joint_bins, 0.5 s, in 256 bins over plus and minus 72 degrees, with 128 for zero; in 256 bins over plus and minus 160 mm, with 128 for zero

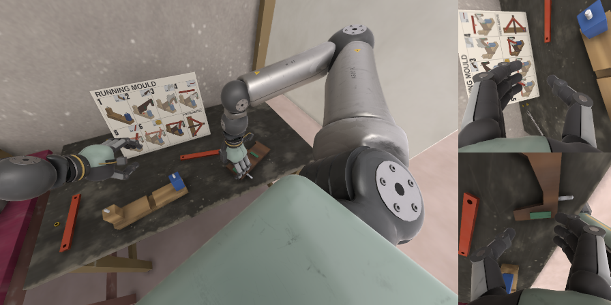R joints 115 60 -121 138 -75 1 -23, 365 -273 66, 0 0 -100, -99 -13 0, 67, tips 0 -43 145, 23 41 146, 0 41 146, -23 41 146. L joints 70 43 -60 123 -65 -19 116, 538 6 192, 42 -61 -67, -57 40 -72, 42, tips 0 31 145, 23 -29 147, 0 -29 147, -23 -29 147. Torso joints 688. Base. Camera 113 -48 587, 48 -39 -79, -63 -78 0

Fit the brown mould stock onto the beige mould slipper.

131 138 127 128 123 129 119 135 128 128 128 128 128 128 128 128 128 128 128 128 128 128 128 128 128 128 128 85 128 128 128 128 128 128 128 128 128 128 128 128 128 128 128 128
